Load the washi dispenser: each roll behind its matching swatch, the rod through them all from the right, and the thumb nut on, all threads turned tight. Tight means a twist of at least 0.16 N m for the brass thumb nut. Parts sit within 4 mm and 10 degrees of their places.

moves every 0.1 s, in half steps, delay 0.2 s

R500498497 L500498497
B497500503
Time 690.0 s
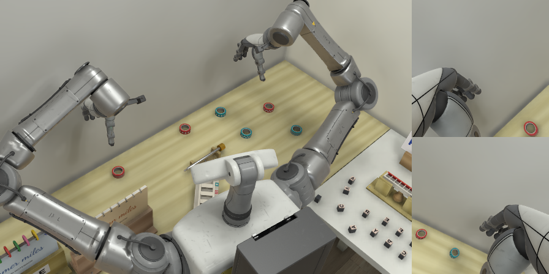C546 R550746563500600500445500583103t509490633i525612635m507613635r489613631e633747536 L442760502500600500555500416104t509510633i525388635m506387635r489387631e394730422

B489499510
B479497521
B469494531
B459493540
B451492548
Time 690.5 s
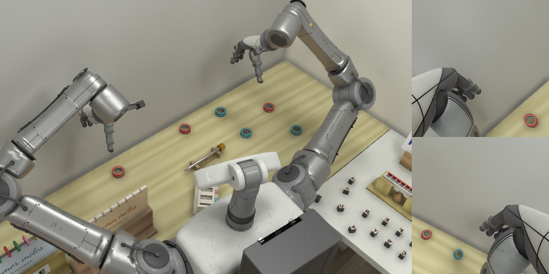C546 R546746557500600500440500580103t509490633i525612635m507613635r489613631e631747535 L442760490500600499560500420104t509510633i525388635m506387635r489387631e399730408

B444490556
B439488561
B436487564
B435487566
B434487567
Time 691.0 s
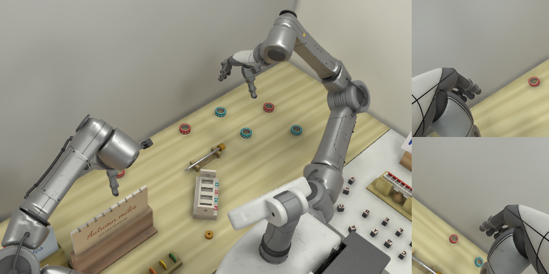C546 R538745533500600500425500566103t509490633i525612635m507613635r489613631e625747530 L450760446500600500575500434104t509510633i525388635m506387635r489387631e426730357

B435488565
B438489562
B444490556
B451491549
B459492542
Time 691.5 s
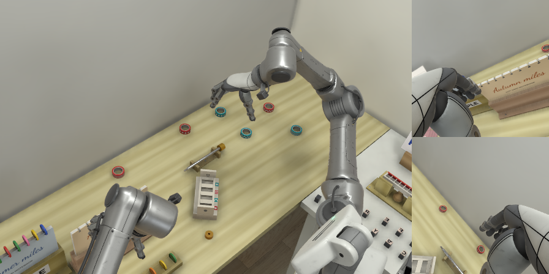C546 R535745506500600500411500546103t509490633i525612635m507613635r489613631e619747523 L470760400500600500589500454104t509510633i525388635m506387635r489387631e467730308

B467494533
B477497523
B488499512
hold
hold
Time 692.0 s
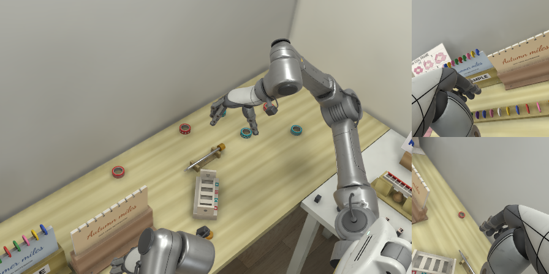C546 R535745493500600500407500536103t509490633i525612635m507613635r489613631e617747520 L482760381500600500593500464104t509510633i525388635m506387635r489387631e489730289

hold
hold
hold
hold
hold
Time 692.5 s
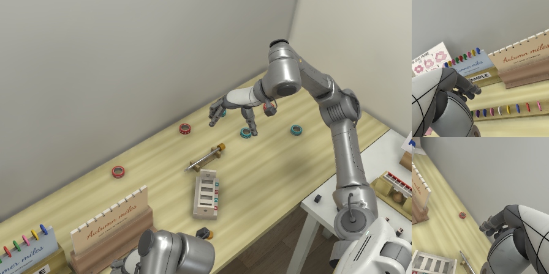C546 R535746493500600500407500536103t509490633i525612635m507613635r489613631e618747520 L482760381500600500593500464104t509510633i525388635m506387635r489387631e489730289

hold
hold
hold
B502499495
B507495481
B514490463
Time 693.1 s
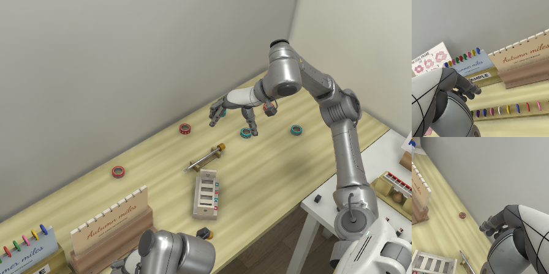C546 R535746494500600500407500536103t509490633i525612635m507613635r489613631e618747520 L482760381500600500593500464104t509510633i525388635m506387635r489387631e488730290

B519485449
B521484444
B520484446
B516488457
B510493473
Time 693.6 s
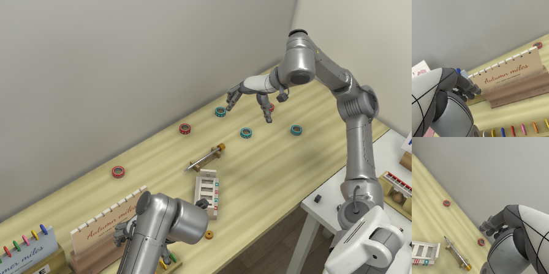C546 R551746515500600500414500551103t509490633i525612635m507613635r489613631e640747527 L481761413500600499586500449104t509510633i525388635m506387635r489387631e472730324

hold
hold
hold
hold
hold
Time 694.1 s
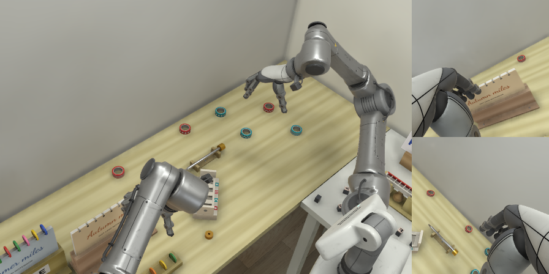C546 R559745521500600500417500556103t509490633i525612635m507613635r489613631e646747529 L482760424500600500583500444104t509510633i525388635m506387635r489387631e469730333

Lm500501500
Li498500500m499513501r500507501
Li495500500m499546486r499535497
L501498496i493500500m499557464r499565471
Li494500500m501547451r500557448
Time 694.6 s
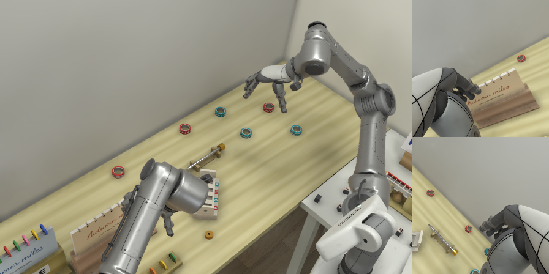C546 R559746522500600500417500556103t509490633i525612635m507613635r489613631e646747529 L482760425500600500583500444102t509510633i524387635m506396636r489392632e469730333

Lm501521463r500530446
Lm501506484r500506469
Lm501502493r501501489
Lm500500495r501500497
hold
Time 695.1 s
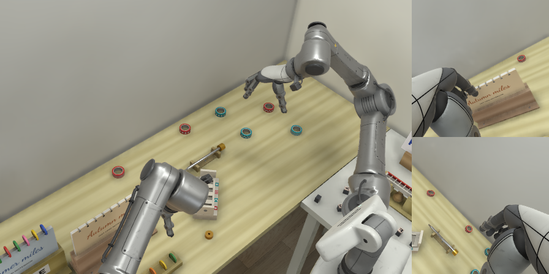C546 R559746522500600500417500556103t509490633i525612635m507613635r489613631e646747529 L482760425500600500583500444074t509510633i517388634m506453585r488456573e469730333

R501498496
hold
hold
Ri499500500m500497500
Ri497500500m499479497r499486501
Ri494500500m499449481r499458493
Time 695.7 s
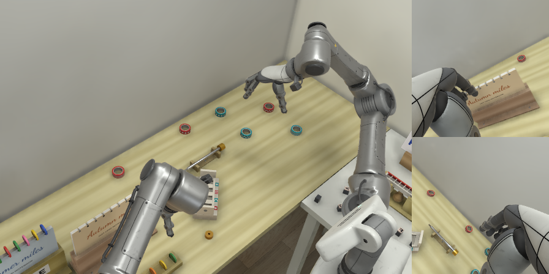C546 R559746522500600500417500556103t509490633i525612635m507612635r489613631e646747529 L482760425500600500583500444074t509510633i517388634m506453580r489456572e469730333

Ri493500499m500441454r500435464
Rm501460451r501449445
Rm501486466r502475454
hold
Rr501499493
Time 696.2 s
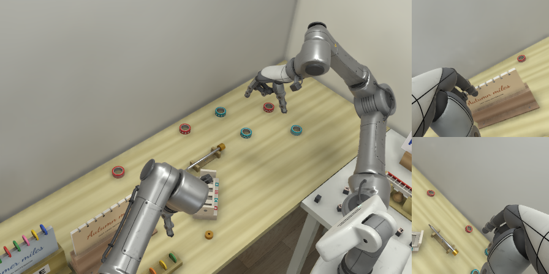C546 R559746522500600500417500556073t509490633i517612634m506548584r489544581e646747529 L482760425500600500583500444074t509510633i517388634m506453580r489456572e469730333

Rr500500495
hold
hold
hold
R487504497499502502500t501504501i500492502e494496500 Lt500496500i499507501
R469516496499504504500t501507501i499489502e492494501 Lt501493501i499510501
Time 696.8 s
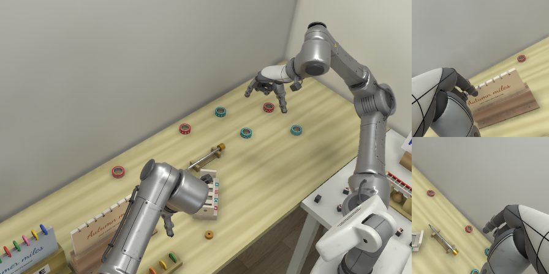C546 R559746522500600500417500556073t509490633i517612634m506547581r489543572e646747529 L482760425500600500583500444074t509510633i517388634m506453580r489456572e469730333

R440532495492510512500t501510500i499487501 Lt502490501i500512501
R415546494488518519500t502510500i500489500 Lt502490500i500510500
R396558494485524524500t501510500i500491500 Lt502489500i500505500
R388564492483526525500t501505500i500497500 Lt502491500i500505500
R385566492485526526500t501504500i500497500 Lt501496500i500504500
